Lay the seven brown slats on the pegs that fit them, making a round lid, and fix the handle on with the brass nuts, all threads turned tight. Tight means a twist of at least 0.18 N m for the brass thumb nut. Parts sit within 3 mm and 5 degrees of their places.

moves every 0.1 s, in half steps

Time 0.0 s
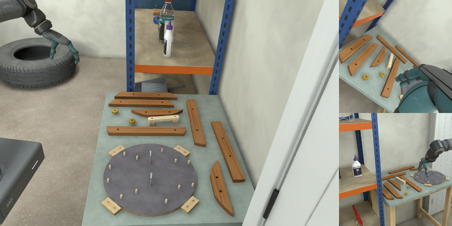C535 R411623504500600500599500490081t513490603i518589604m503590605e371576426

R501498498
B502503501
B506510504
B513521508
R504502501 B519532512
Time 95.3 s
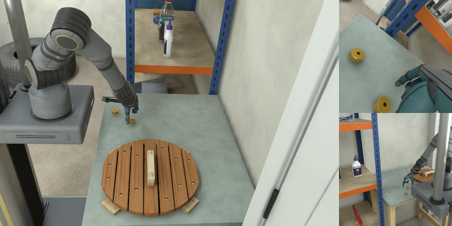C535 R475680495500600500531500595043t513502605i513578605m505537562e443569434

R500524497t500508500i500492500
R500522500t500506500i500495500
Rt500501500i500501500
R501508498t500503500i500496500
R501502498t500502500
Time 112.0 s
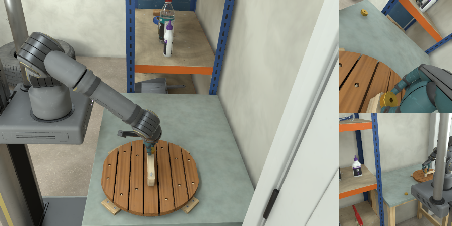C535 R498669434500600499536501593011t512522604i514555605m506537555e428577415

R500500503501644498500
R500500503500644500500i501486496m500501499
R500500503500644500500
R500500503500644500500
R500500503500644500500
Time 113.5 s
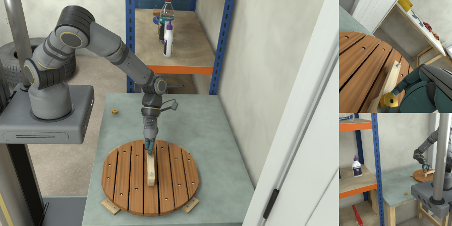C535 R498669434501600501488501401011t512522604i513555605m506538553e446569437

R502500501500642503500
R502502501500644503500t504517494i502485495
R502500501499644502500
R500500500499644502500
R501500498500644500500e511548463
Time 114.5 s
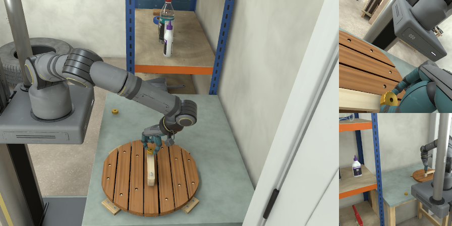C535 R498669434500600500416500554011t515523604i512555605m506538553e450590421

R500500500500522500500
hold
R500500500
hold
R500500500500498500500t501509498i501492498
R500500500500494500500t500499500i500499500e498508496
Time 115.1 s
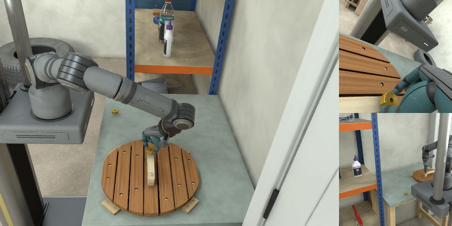C535 R498669434500600500422500562011t514523604i512555605m506538553e449591419

R500500500500482500500i500501500e501514496
R500500500501462498500t500499500i500502500
R501500498501430498500t500499500i500502500
R500500500500396500500t500498500i500503500
R502500501500370500500t500496500i500503500
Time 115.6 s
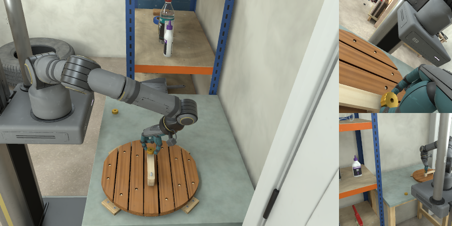C535 R498669434501600501406500535015t514520604i512558605m506538553e451593420

R502500501500354500500i500502500
R502498501500350500500m500499502
R502498501498348499500i500501500m500499505
R502498501498348499500t499500500m500500505
R502498501498348499500t499500500m500500505
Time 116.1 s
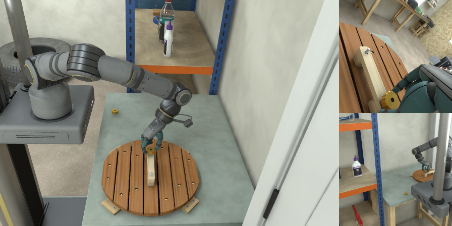C535 R498669434501600501422501438019t514517604i512561605m506537557e452586426

R500498500499348502500m500500505e451440498
R500498500499348502500
R500498500499348502500e424442485
R500498500500348500500
R499500502500348500500
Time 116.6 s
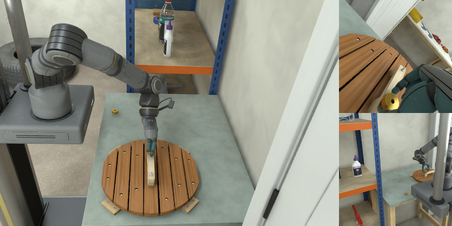C535 R498669434500600500504500400019t513517604i512561605m506537562e440574425

R499500502500348500500e394454484
R498500503500348500500
R499500502500348500500e401476485
R499498502501346498500
R498500499501346498500
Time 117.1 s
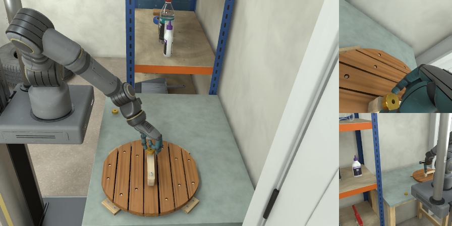C535 R498669435499600500589501454019t513517604i512561605m506537562e421567422

R501498498501348498500
R502496497501348498500
R502494497501348498500
R498496496502348501500
R494500498502348501500
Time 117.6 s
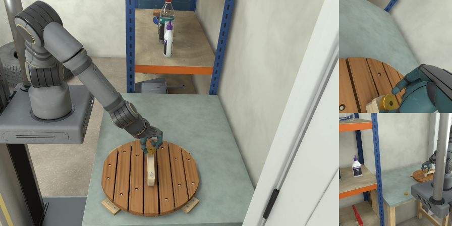C535 R498669435501600499583500555020t513517604i512561605m506537562e427565427

R497502498500348503500
R497502498499348502500
R498502496499348502500
R500500497499348502500
R501500498499350502500
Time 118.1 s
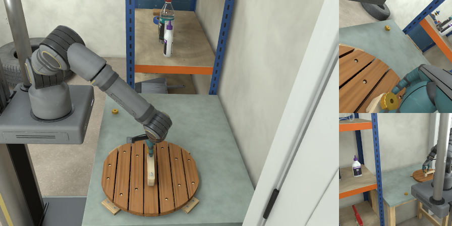C535 R497669434501600500482500598020t513517604i512561605m506537562e442578423

R500500500499350502500
R502500501499350502500
R502500501499348502500
R502498501499348502500
R502498504499372502500e524500531
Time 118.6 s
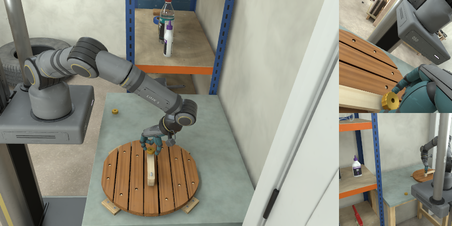C535 R498669434501600500406501534019t513517604i512561605m506537562e454585429

R500498503499416502500
hold
hold
hold
hold
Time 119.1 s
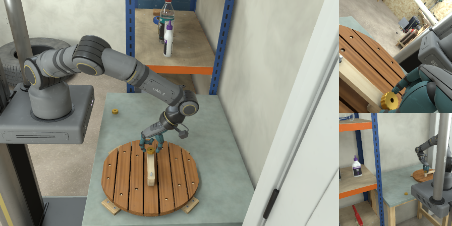C535 R498669434500600500400500498019t513517604i512561605m506537562e456585431

R502498501500506500500t500503500i500498500
R502498501500512500500t500508500i500492500
R502498501500528500500t500505500i501494500
R500498500501548498500t500506499i501495499
R500500500501582498500t501510497i502490497m500500498
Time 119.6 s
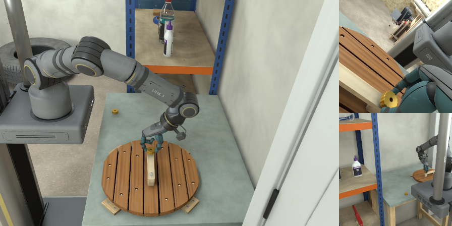C535 R498669434500600500401500510013t512522605i513558605m506537562e456585431

R500500500501612498500t502516495i502484495m500500497
R498500499502632501500t503514496i502486496
R498498499502642501500t503515496i501486496m500500497
R498498499502644501500i502487496m500500497
R498498499500646500500t504516495
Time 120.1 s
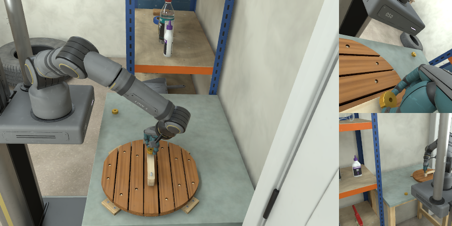C535 R498669435501600499450501586011t511522604i513555605m506537557e448583424

R498498499501646498500m500500497
R497498500501646498500
R497498500503646500500
R498498503502646501500t505516495i501488496m500500498
R498498503502646501500
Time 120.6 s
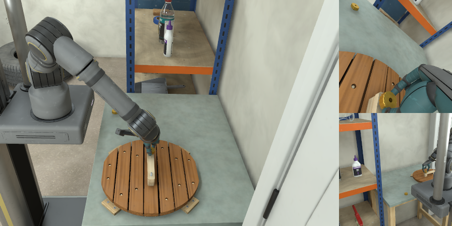C535 R498669434501600499536500593011t511522604i514555605m506537555e433571422

R499498504500644500500
R499498504501644498500
R499500504500644500500t506518495i501490497m500501499
R496500505502646501500
R496500505500646503500t507518495i501492498e471512475
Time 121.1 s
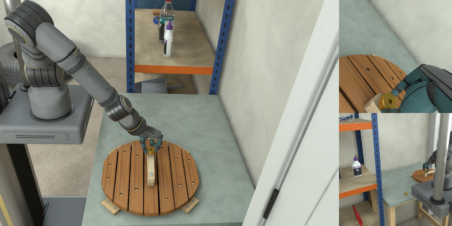C535 R498669434500600499599500510012t510521604i513553604m506538553e421564426

R498500506502644501500
R500500507500644500500t508519495i502491497
R501500506498644499500e572522502
R502500507498644499500
R502500507499644502500t508517495i502489497e600538511
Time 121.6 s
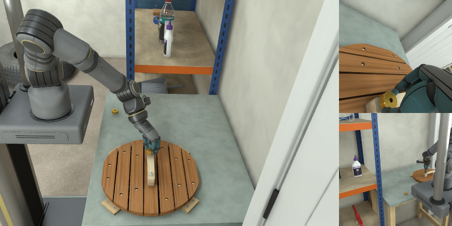C535 R497669434500600500570500429012t511522604i513555604m506538553e428568424

R505500506499644502500
R505500506499644502500e597556511
R505500504499644502500e589560512
R505500504499644502500
R504500501499644502500
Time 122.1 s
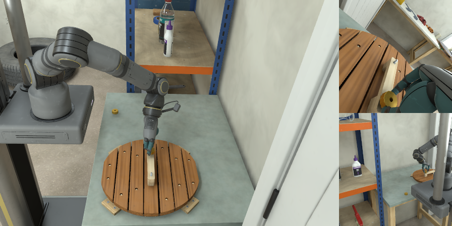C535 R497669434500600501470501405011t512523604i513556605m506538553e446578426

R504500501499644502500
R506500499499644502500e542560497
R504500498500644500500
R504500498500644500500i502486496
R502500497500646500500
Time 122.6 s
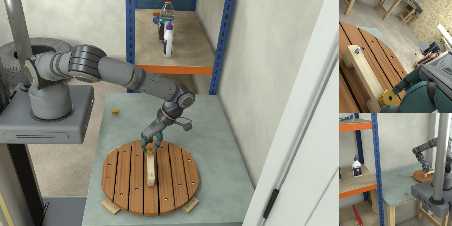C535 R498669435500600501404501473011t514524604i513556605m506538553e454588426

R501500496500646500500
R501500496500646500500
R499500494502638501500e461514452
R498500496500600503500
R498500496502558501500
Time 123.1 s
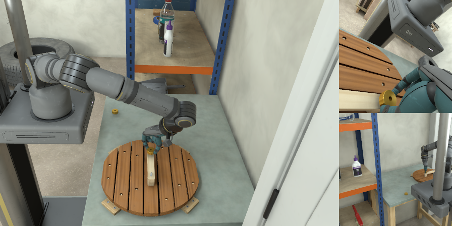C535 R498669435501600500416500554011t515523604i513556605m506538553e450592419

hold
hold
hold
hold
R500500500
hold
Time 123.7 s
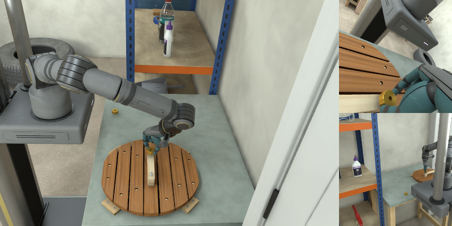C535 R498669435501600501422500562011t515523604i513556605m506538553e448592418

hold
hold
R500500500t502515495
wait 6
Rt501515496
hold
Rt500509498i501492498
R497500498500496500500t500502500i500499500
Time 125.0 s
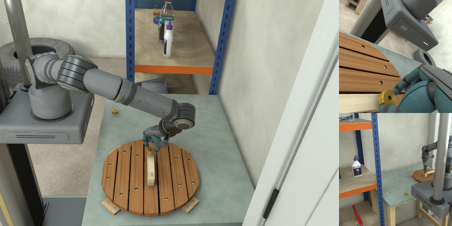C535 R498669435501600501422500562011t515523604i513556605m506538553e449592418

R495500496500486500500t500499500i500501500e499510494
R495500496500466500500t500499500i500502500
R497500498500438500500t501499499
R500500497500402500500t501498499i500502500
R501500498500374500500t501498499i500502500
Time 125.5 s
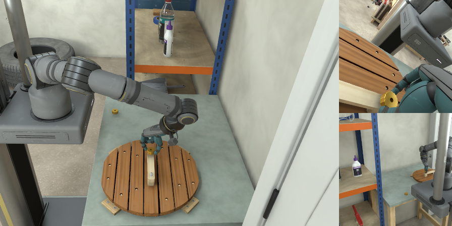C535 R498669434501600501404500530015t516520604i513559605m506538553e451594419

R502500501498356499500
R502498501497350500500t499498500m500499504
R502498501497348500500t498498501i500501500m500498506
R502498501499348502500i500501500m500499507
R502498501500348500500t498499501i500501500m500500505e468448503
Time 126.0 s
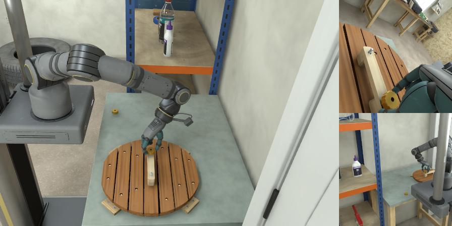C535 R498669434500600500426500433019t514517604i513561605m506536559e453587426

R500498500500348500500i500501500m499500504
R502498501500348500500
R500498500500348500500e425442486
R500500503500348500500
R499500502500348500500e401448478
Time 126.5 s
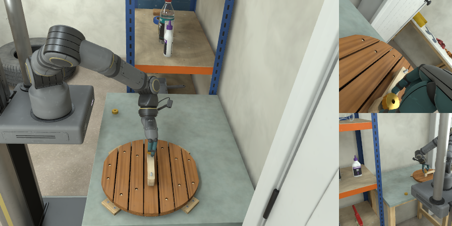C535 R498669434500600501521501402019t513517605i513561605m505536562e441576424

R499500502498348499500
R499500502498348499500e392462480
R498500503500348500500
R496500502500348500500e415476496
R497500500500346500500
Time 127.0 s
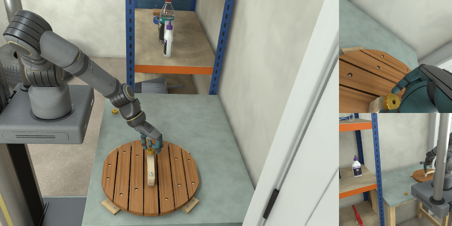C535 R498669435499600499595501470019t513517605i513561605m505536562e421568421

R500500497501346498500
R502496497501348498500
R504492495502348497500
R501492496501348498500
R497498498502348501500
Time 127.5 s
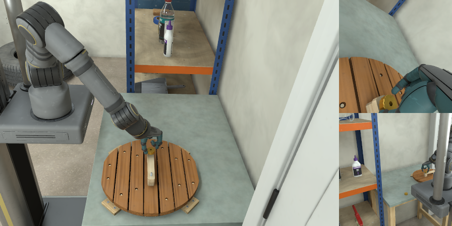C535 R498669435502600499573499569019t513517605i513561605m505536562e427564427

R497502498500348503500
R497502498499348502500
R500502497499348502500
R500500497499348502500
R501500498499350502500
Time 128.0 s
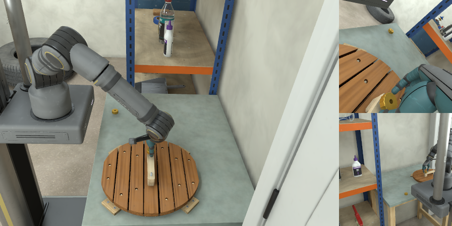C535 R498669434501600500476500597019t513517605i513561605m505536562e442577423

R501500498499350502500
R503500500499348502500
R502500501499350502500
R503500502499358502500
R500500503499370502500e526504532
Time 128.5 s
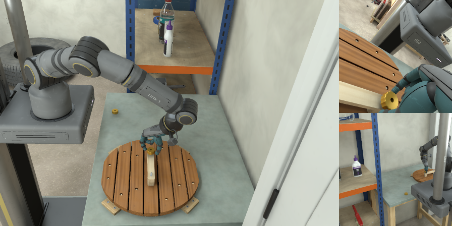C535 R498669434500600500405500530019t513517605i513561605m505536562e454585429

R502498501500406500500
R502498501500446500500
hold
hold
hold
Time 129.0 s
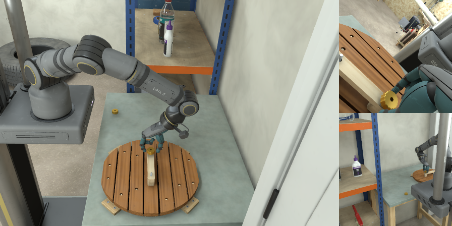C535 R498669434500600500400500498019t513517605i513561605m505536562e456585432

R498500499500504500500t500503500i500499500
R498500499500512500500t500509500i500493500e497506490
R498500499500528500500t499509500i500491501
R498500499500550500500t500505499i500496499
R498500499500584500500t500509497i501492497m500500498
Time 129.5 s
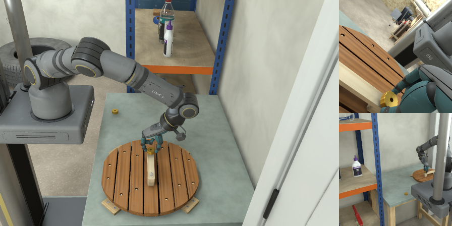C535 R498669434500600500401500515012t512522605i513557606m505536562e455585430

R498500499502616501500t502514495i502487495m501500497
R500498500502638501500t502515496i502489497
R500498500502648501500t503515496i501488497m500500497
R499498502502650501500m500500497
R499498502502652501500t504515496
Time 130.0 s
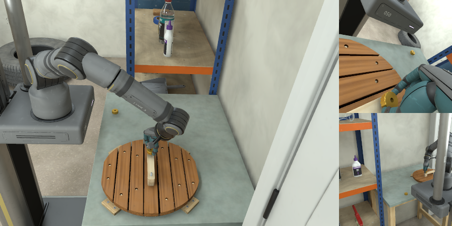C535 R498669434500600500453500588010t511523604i513555605m505536557e448583423

R499498502502652501500m500500497
R499498502502652501500
R499498502502652501500
R500498503502652501500i502490497m500501498
R500498503500652500500
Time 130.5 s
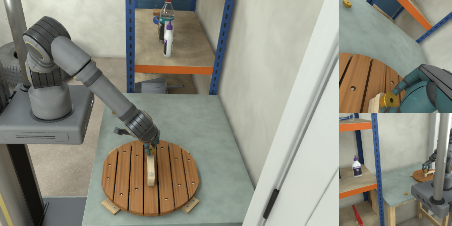C535 R498669434500600500543500590011t512522604i513555605m505536555e432571422

R500498503500652500500
R500498503500652500500
R499500502502652501500
R498500503500652503500
R498500503500652503500
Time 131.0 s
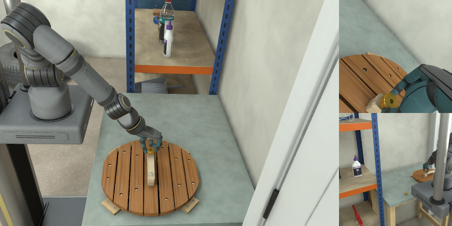C535 R498669434501600501600499508012t511521605i513554604m505537553e420565424

R498498503499650502500t506518495i501492498m500501499
R500498503500650500500
R500498503498650499500e592528508
R502500504499652502500
R502500504499652502500t507516495i501490497e609550513
